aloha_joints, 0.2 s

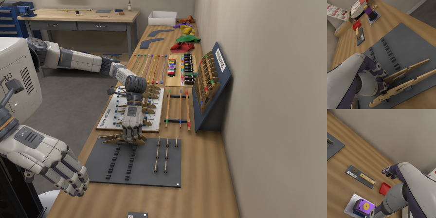R joints 79 88 -50 120 -96 84 -148, 450 -396 263, 0 -1 -100, 100 0 0, 96, tips 15 -12 123, 21 106 124, 4 106 125, -13 107 122, -28 104 102. L joints 64 33 -70 97 91 -64 -35, 505 19 31, 0 -5 -100, -1 100 -5, 0, tips 15 -39 125, 25 -53 126, 6 -54 126, -10 -40 66, -21 -40 59. Torso joints 667. Base. Camera 691 -707 646, -6 84 -54, 100 7 1
[1.113, 0.577, -1.215, 1.689, 1.587, -1.110, -0.610, 0.00, 0.015, -0.039, 0.125, 0.025, -0.053, 0.126, 0.006, -0.054, 0.126, -0.010, -0.040, 0.066, -0.021, -0.040, 0.059, 1.386, 1.528, -0.875, 2.102, -1.674, 1.471, -2.578, 1.00, 0.015, -0.012, 0.123, 0.021, 0.106, 0.124, 0.004, 0.106, 0.125, -0.013, 0.107, 0.122, -0.028, 0.104, 0.102, 0.667, 0.000, 0.000, 0.000]

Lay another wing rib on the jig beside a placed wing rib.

[1.113, 0.577, -1.216, 1.689, 1.587, -1.110, -0.611, 0.00, 0.015, -0.046, 0.122, 0.023, -0.049, 0.124, 0.006, -0.052, 0.124, -0.010, -0.040, 0.065, -0.021, -0.040, 0.059, 1.386, 1.528, -0.875, 2.102, -1.674, 1.471, -2.578, 1.00, 0.015, -0.012, 0.123, 0.021, 0.106, 0.124, 0.004, 0.106, 0.125, -0.013, 0.107, 0.122, -0.028, 0.104, 0.102, 0.667, 0.000, 0.000, 0.000]
